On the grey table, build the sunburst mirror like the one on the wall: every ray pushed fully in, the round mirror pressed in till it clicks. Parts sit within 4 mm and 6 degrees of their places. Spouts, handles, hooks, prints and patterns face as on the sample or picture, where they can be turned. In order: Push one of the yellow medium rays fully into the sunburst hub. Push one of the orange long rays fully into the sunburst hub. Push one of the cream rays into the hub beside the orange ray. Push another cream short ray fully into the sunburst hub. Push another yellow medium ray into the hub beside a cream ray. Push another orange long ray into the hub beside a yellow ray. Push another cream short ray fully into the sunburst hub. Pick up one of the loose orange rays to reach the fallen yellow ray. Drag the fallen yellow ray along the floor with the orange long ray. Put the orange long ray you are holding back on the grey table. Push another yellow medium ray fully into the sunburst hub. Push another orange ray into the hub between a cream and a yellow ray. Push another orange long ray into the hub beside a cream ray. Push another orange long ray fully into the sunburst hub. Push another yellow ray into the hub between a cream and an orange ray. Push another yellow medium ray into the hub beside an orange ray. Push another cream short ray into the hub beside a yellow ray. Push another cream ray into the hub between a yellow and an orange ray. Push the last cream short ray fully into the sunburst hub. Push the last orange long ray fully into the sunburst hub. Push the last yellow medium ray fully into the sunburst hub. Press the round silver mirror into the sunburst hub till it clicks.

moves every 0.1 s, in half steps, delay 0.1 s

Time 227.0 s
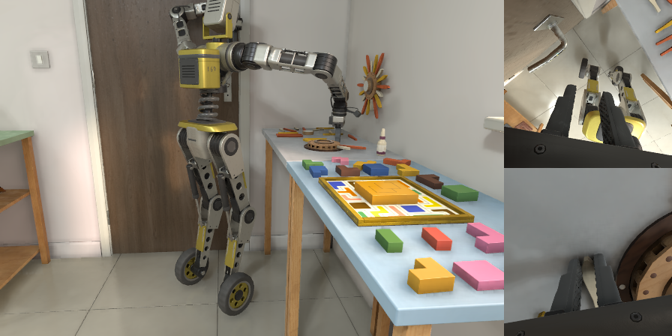C515 R602575663499600500468500405016e570488606 L472461760500600500572500430028e402422757

R502472498500498500500
R505458497500494500500
R507458493500488500500
R514472488500480500500
R521488483500472500500
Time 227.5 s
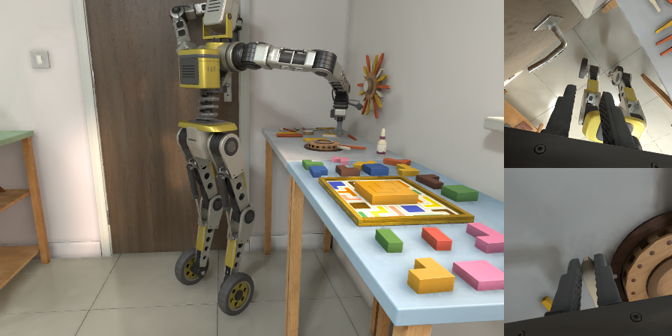C515 R603567663500600500473500404016e569486604 L472461760500600500572500430028e402422757

R530496479500466500500
R535500475500464500500
R537502472500462500500
R535502473500464500500
R530502477500464500500
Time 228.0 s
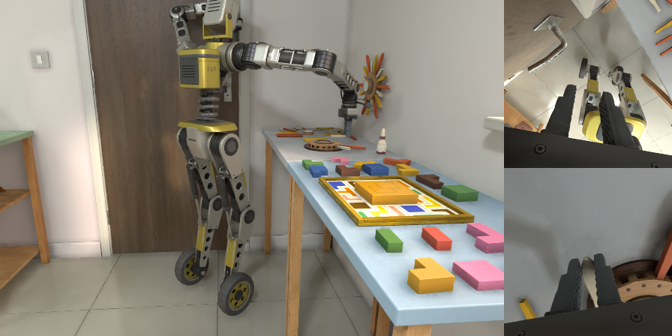C515 R612565656499600500507500400016e569486603 L472461760500600500572500430028e402422757

R523508482498468500500
R519516485498476498500
R512522490500486498500
R507526495500492500500
R502526500
